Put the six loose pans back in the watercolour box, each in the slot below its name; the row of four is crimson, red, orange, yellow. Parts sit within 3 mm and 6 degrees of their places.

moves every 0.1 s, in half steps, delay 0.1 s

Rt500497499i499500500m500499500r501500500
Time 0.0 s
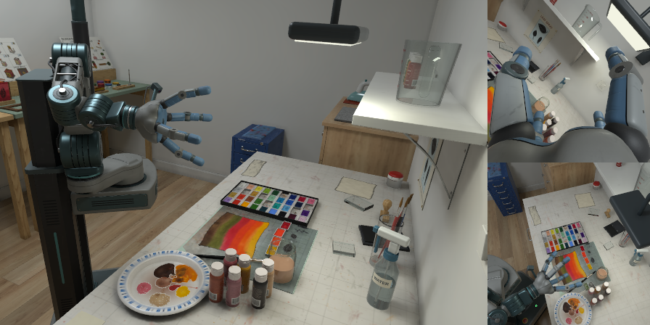C522 R477561456600507495495501400160t500407658i593500658m500593658r407500658e379532506

Rt500482490i500500499m500500499r500500499
Rt500478487i485500505m500485505r515500505
Rt500478486
Rt500482485i485500504m500485504r515500504
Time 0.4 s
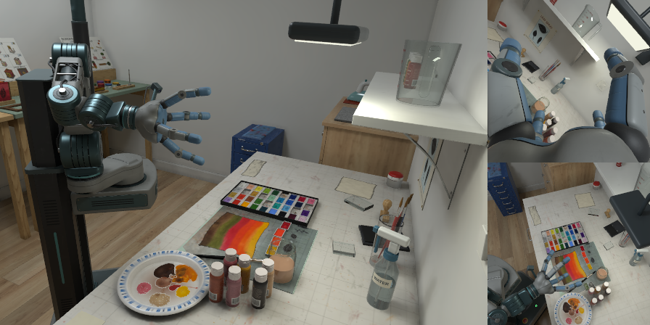C522 R477561456600507495495501400160t500389648i587500659m500587659r413500659e379532506

Rt500488490i485500503m500485503r515500503
Ri485500503m500485503r515500503
Ri485500502m500485502r515500502
Ri485500501m500485501r515500501
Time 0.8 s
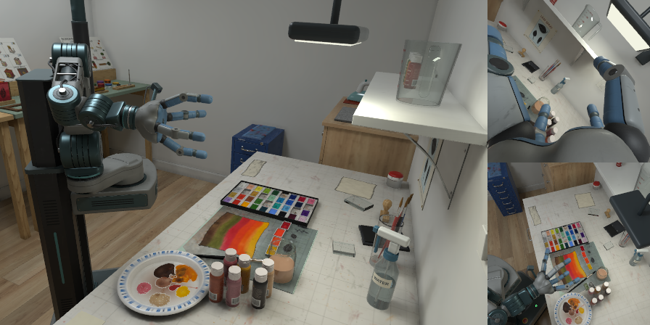C522 R477561456600507495495501400160t500374636i569500664m500569664r431500664e379532506

Ri485500501m500485501r515500501
Ri485500500m500485500r515500500
Ri485500499m500485499r515500499
Ri485500499m500485499r515500499
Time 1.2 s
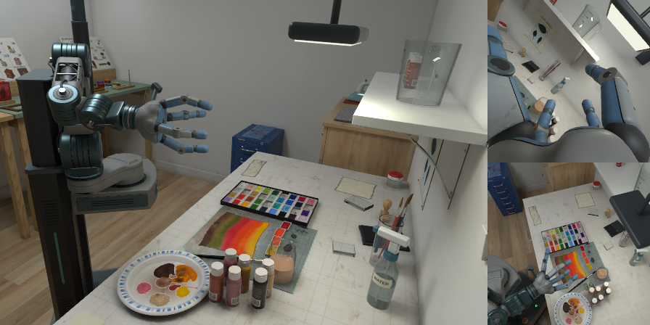C522 R477561456600507495495501400157t500374636i550500665m500550665r450500665e379532506

Ri485500498m500485498r515500498
R500494500i485500497m500485497r515500497
R500480500m500485497e500482500
R500464500i492500497m500486496r508500497e500464500
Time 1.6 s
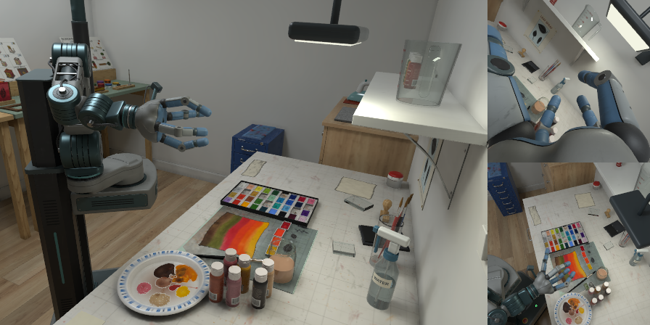C522 R477560456600507495495501400142t500374636i535500662m500535662r465500662e379532506

R500456500i494500497m500486495r506500497e500456500
R500460500i494500497m500486495r506500497e500458500
R500472500i494500497m500486494r506500497e501466497
Ri496500498m500487494r504500498e501482497
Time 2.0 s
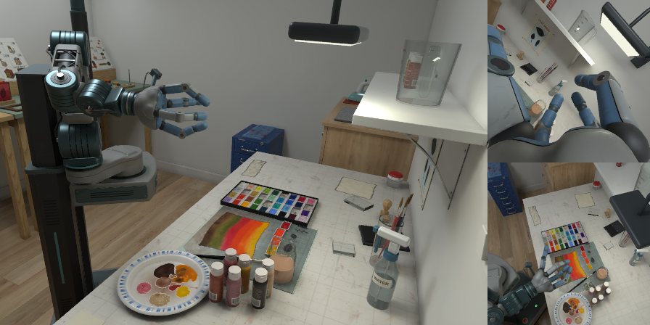C522 R477551456600507495495501400124t500374636i526500659m500516657r474500659e379522506

Rm500487493
Rm500488493
Rm500488492
Rm500488492
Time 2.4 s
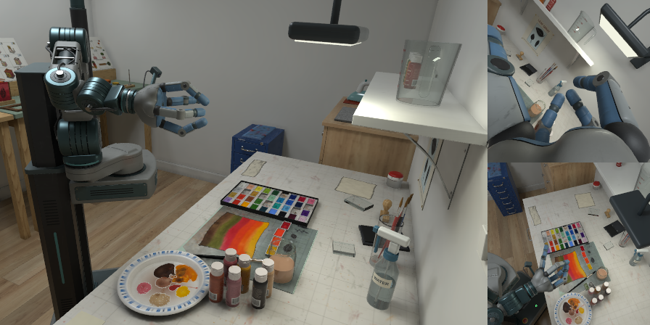C522 R477551456600507495495501400111t500374636i525500658m500504650r475500658e379522506

Rm500489491 B500500501
Rm500489491 B500500506
Rm500490490 B500500515
Rm500490490 B500500525
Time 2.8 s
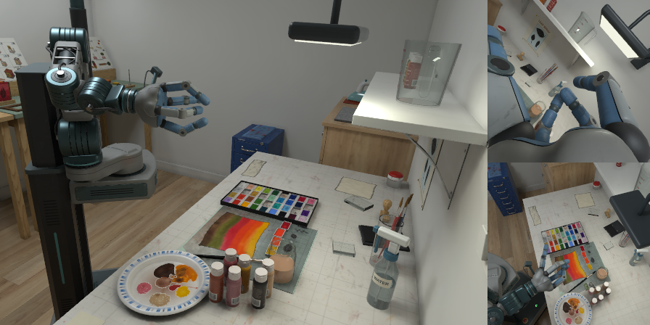C522 R479551458600507497497501400096t500374636i524500658m500489638r475500658e379522506

R501498502m500491490 B500500533
Rm500491489 B500500541
R501500502m500494491 B500500549
Rm500496492 B500500556
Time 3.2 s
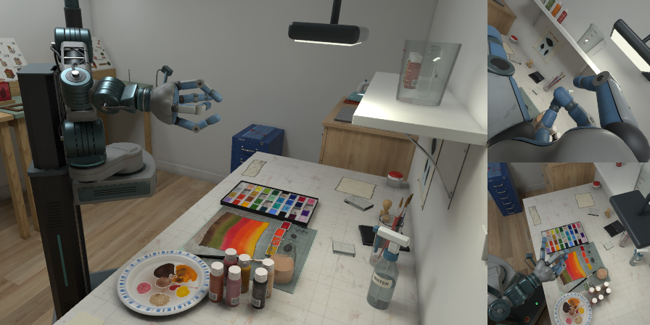C522 R486551468599507507507501400087t500374636i524500658m500480628r475500658e382522506

R503500501m500498494 B500500561
Rm500498494 B500500566
Rm500498494 B500500571
Rm500499495 B500500576
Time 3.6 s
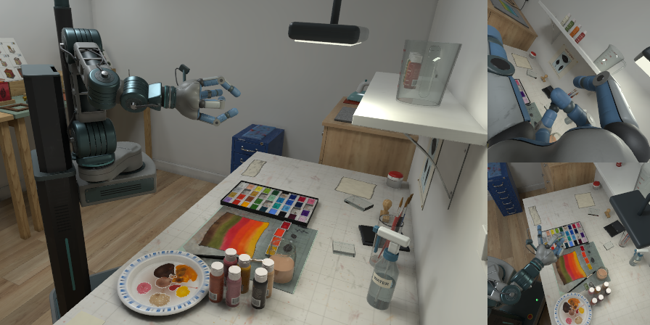C522 R497551489596507526526501404084t500374636i524500658m500477620r475500658e387522506

Rm500499495 B500500578
Rm500499495 B500500580
Rm500500495 B500500580
Rm500500495 B500500580
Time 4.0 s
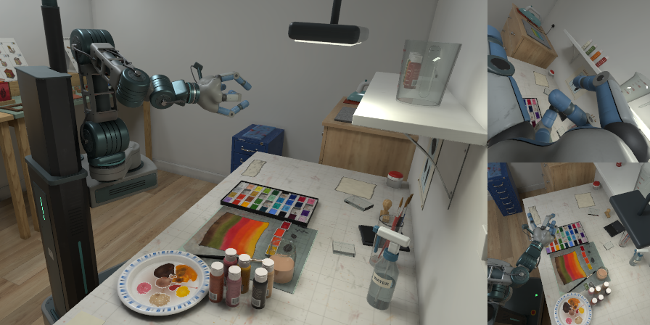C522 R505551522585507551552501414083t500374636i524500658m500476613r475500658e395522508

Rm500500495 B500500578
Rm500500495 B500500576
Rm500500495 B500500573
Rm500500495 B500500568
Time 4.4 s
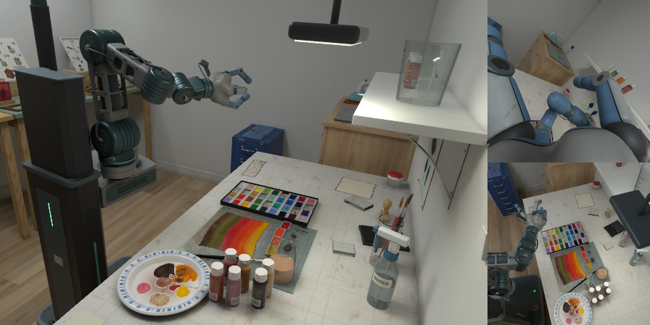C522 R505551550571507570570501429083t500374636i524500658m500476607r475500658e401522511

Rm500500495 B500500562
Rm500500495 B500500556
Rm500501495 B500500549
Rm500501495 B500500541
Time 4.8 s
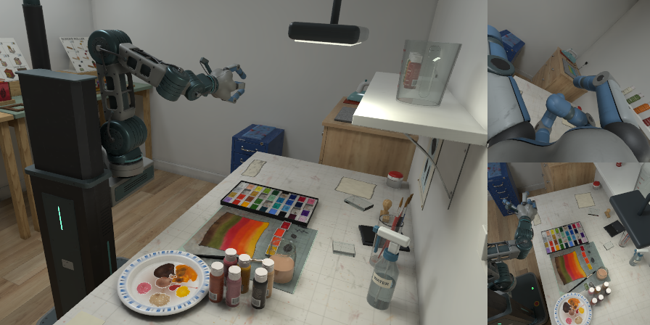C522 R501551569559507580581501441083t500374636i524500658m500476603r475500658e404522514

B500500533
R499500497 B500500525
B500500516
R501500498
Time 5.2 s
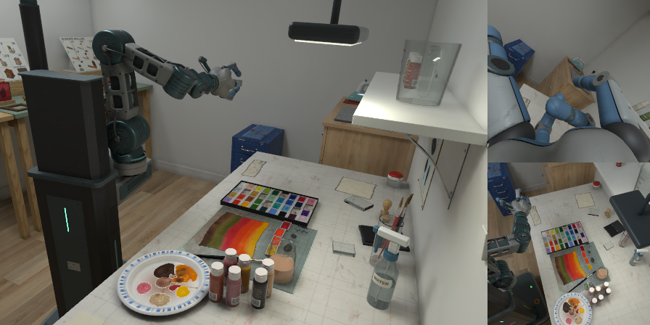C522 R497551580551507586586501449084t500374636i524500658m500477598r475500658e406522516

B501500497
B504500488
B507500478
R500500500 B510500469
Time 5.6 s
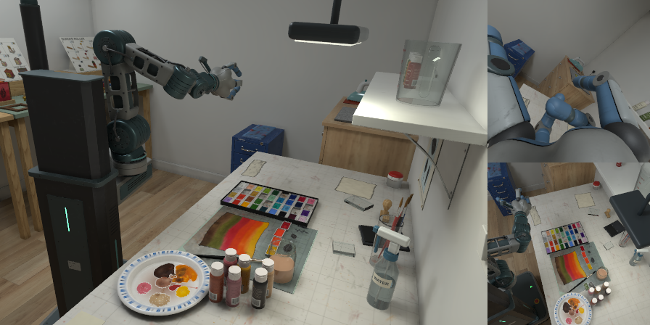C522 R498551579552507585585501447084t500374636i524500658m500477598r475500658e407522517

B513500461
B515499453
B518499445
R501500498 B520499439
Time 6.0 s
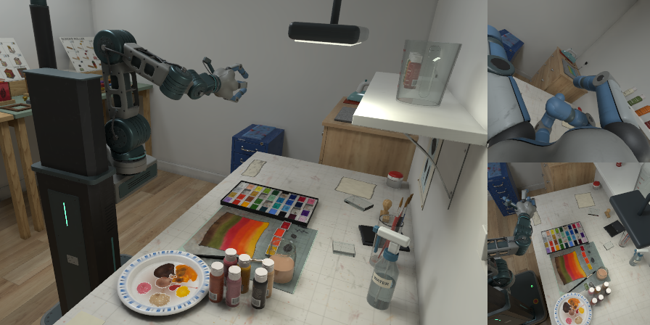C522 R504551570563507577578501437084t500374636i524500658m500477598r475500658e406522519

B522499435
B523498429
B525498425
B526498423
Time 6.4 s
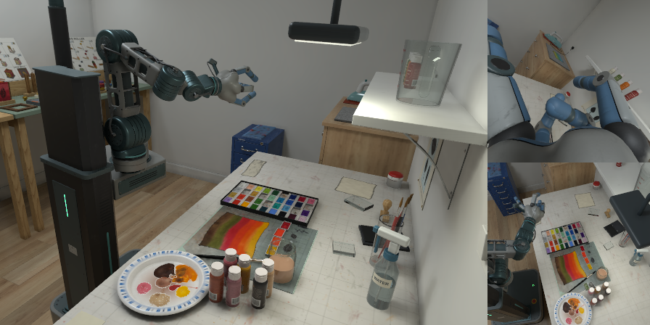C522 R513551550580507560560501420084t500374636i524500658m500477598r475500658e406522526

B526498422
R500500500 B526498421
B526498422
B525498424
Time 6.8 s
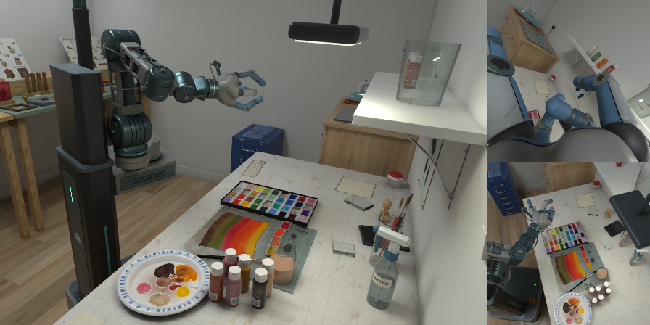C522 R517551530592507539539501408084t500374636i524500658m500477598r475500658e407522532

B525498426
B524498430
B522498436
B519498442
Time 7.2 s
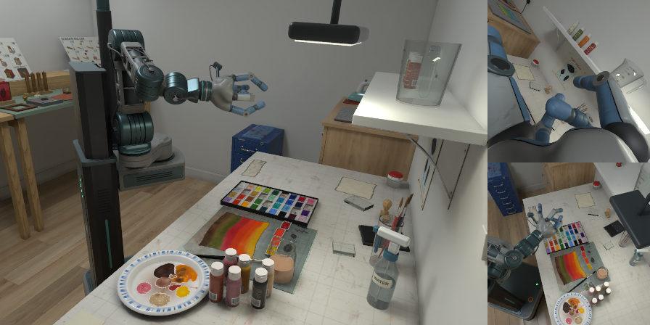C522 R517551513598507520520501402084t500374636i524500658m500477598r475500658e409522536

B517498448
B515499455
R501500502 B513499464
B510499472
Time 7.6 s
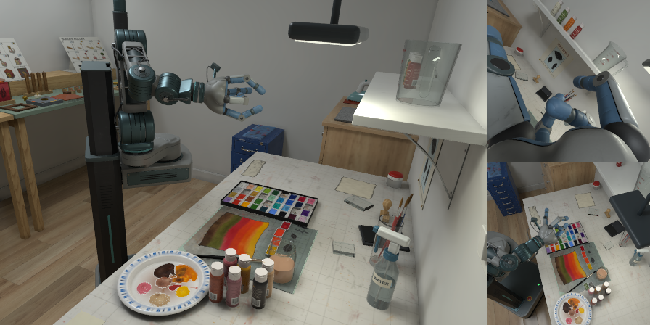C522 R514551500600507505505501400084t500374636i524500658m500477598r475500658e411522539

B506499479
R500500500 B503499488
R500500500
hold
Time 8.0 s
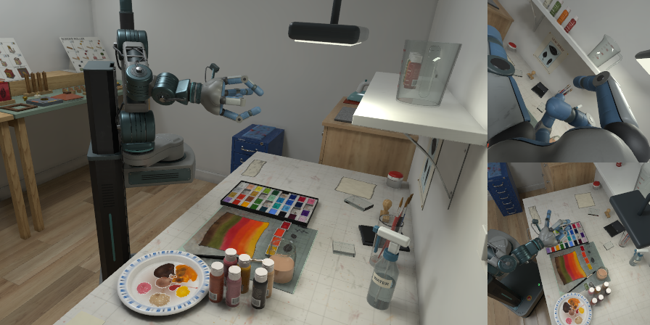C522 R512551495600507500500501400084t500374636i524500658m500477598r475500658e412522541

hold
hold
R505514496490504507500 B500500500
R508530490477506513500
R513546485465510520500
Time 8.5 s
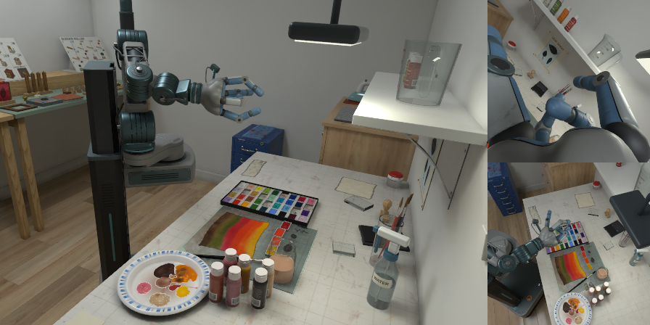C522 R513552495600509498499498400084t500374636i524500658m500477598r476500658e412522541

R514560478456512529500
R513576475446512540500e493508527
R511586471436510548500e478508514
R505588472434506554500e472504495
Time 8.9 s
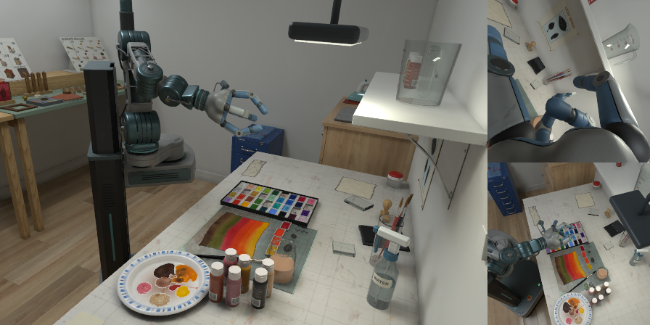C522 R516568490594529483496460408084t500374636i524500658m500477598r476500658e410523546

R498584477437502559500e478500479
R494580481440496562500e490496467
R492576488446492564500e511496460
R489574494449486567500
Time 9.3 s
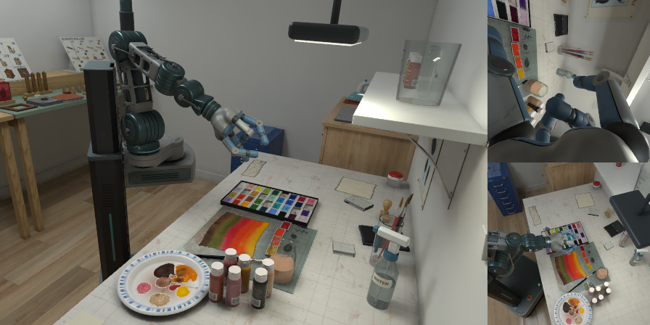C522 R516584485579551467518429432084t500374636i524500658m500477598r476500658e408523542

R492570501452480570500
R495566509460474571500
R498560514464470571500
R503554521468466571500
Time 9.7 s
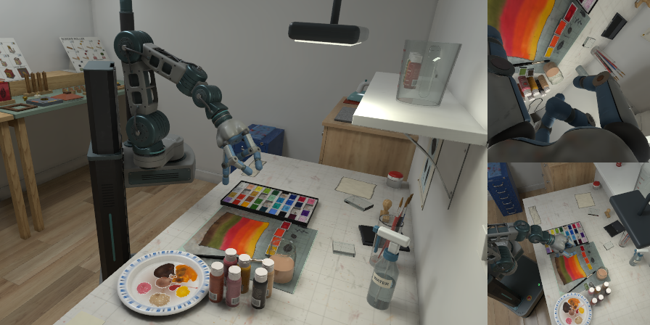C522 R513600484554571455561430464084t500374636i524500658m500477598r476500658e417522535

R510550526472460570500
R518548529478454569500
R524542529482452567500
R535538528486450566500
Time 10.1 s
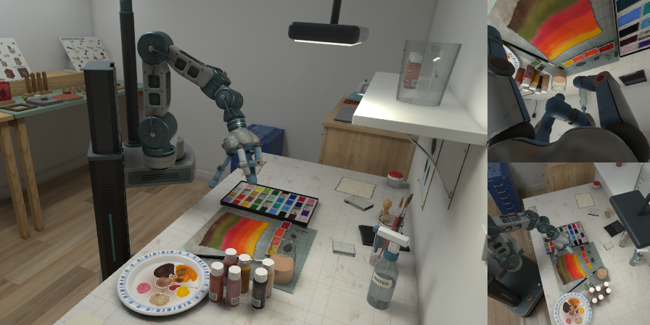C522 R514612490526584452596473504084t500374636i524500658m500477598r476500658e441522533

R543534527488446565500
R547532522489444564500
R552530518491444563500e618532519
R557530514494444564500
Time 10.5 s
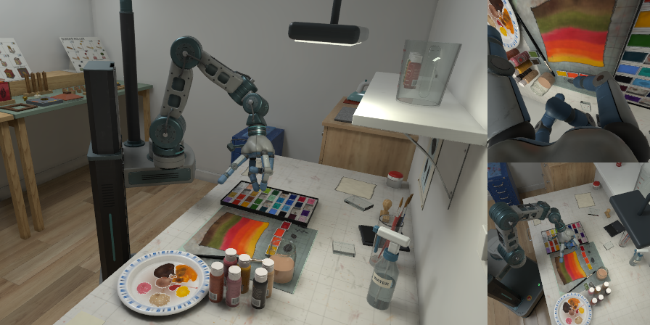C522 R523619495504587450588520543084t500374636i524500658m500477598r476500658e466526536

R559532509496446563500
R561534508497450563500
R555538506499458557500
R553544505499470542500
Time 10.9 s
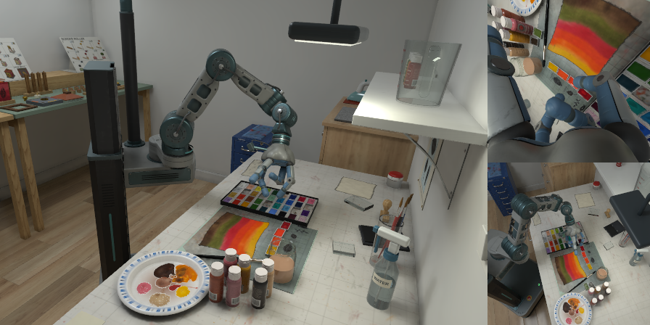C522 R533625496486584447554551567084t500374636i524500658m500477598r476500658e487533541

R550548504500482524500
R538546502500492511500
R525540502499496503500
R513528501
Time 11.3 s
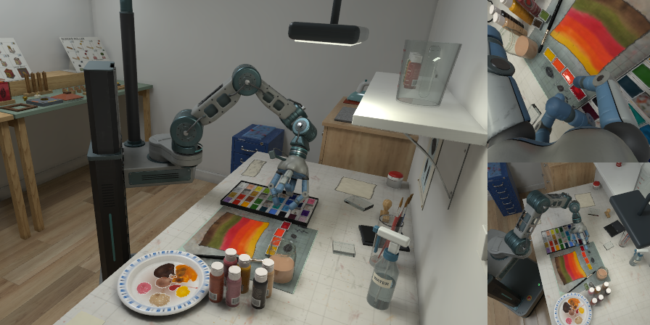C522 R544636497476580445530560574084t500374636i524500658m500477598r476500658e508546545

R507518501
hold
hold
hold
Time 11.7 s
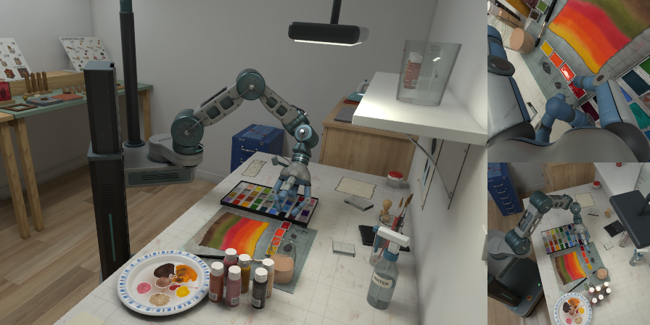C522 R545639497477580444530560574084t500374636i524500658m500477598r476500658e509547545

hold
hold
R501516502
R503530503
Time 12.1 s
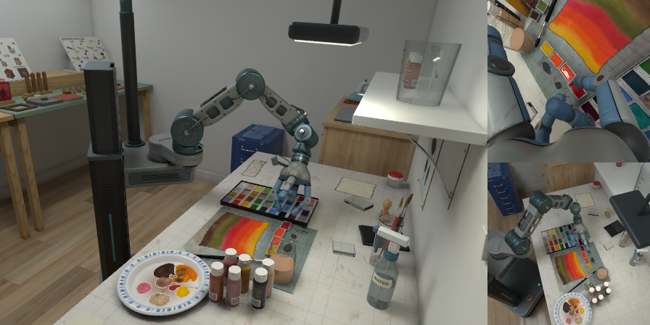C522 R545639497477580444530560574084t500374636i524500658m500477598r476500658e508547545

R505536502499500498500
R505534502
R503528501e507522497
R503522501
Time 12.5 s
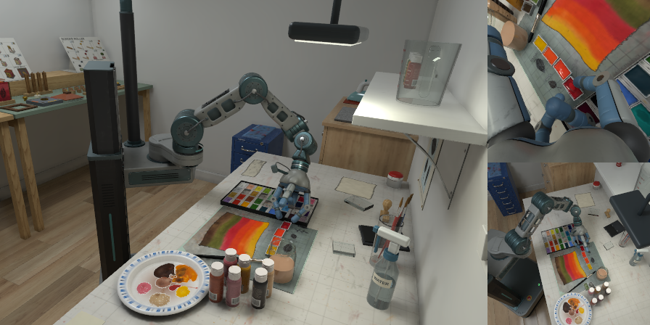C522 R546647498477580444531561573084t500374636i524500658m500477598r476500658e511552545

R500514500
R500508500
hold
hold
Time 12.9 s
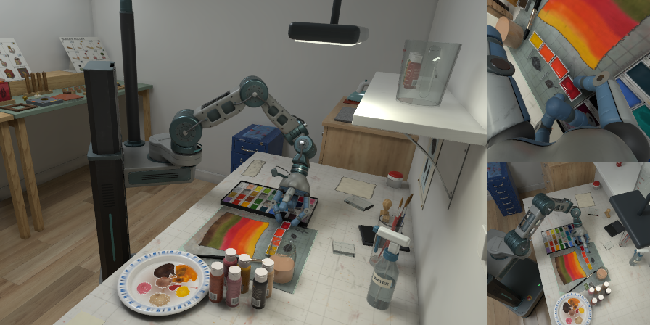C522 R546649498477580444531560574084t500374636i524500658m500477598r476500658e512553545

hold
Ri494500501r506500501
hold
Ri494500500r506500500
Ri494500500r506500500
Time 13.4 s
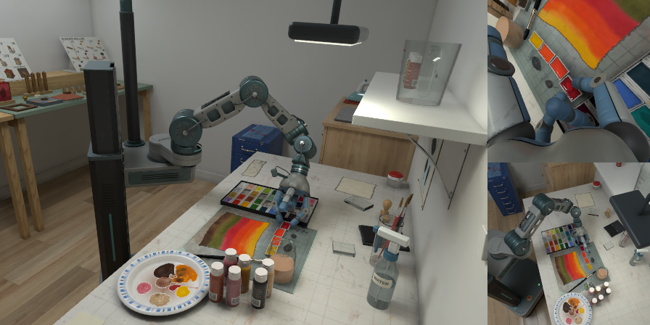C522 R546649498477580444531560574084t500374636i520500658m500477598r480500658e512553545

Ri493500500r507500500
Ri494500499r506500499
hold
hold
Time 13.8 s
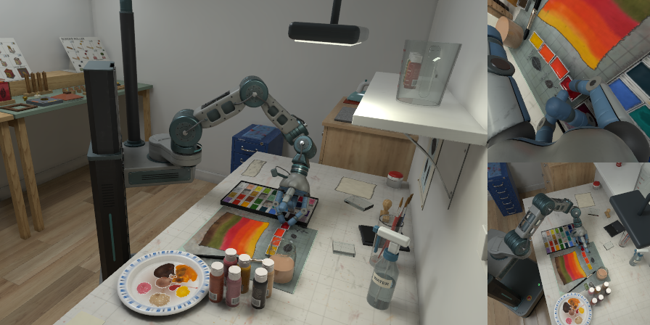C522 R546649498477580444531560574084t500374636i514500658m500477598r486500658e512553545

Ri496500499r504500499
Ri494500498r506500498
Ri492500497r508500497
Ri490500496r510500496
R500498500i489500495r511500495
R500490500i488500494r512500494
R502478504
R511466515
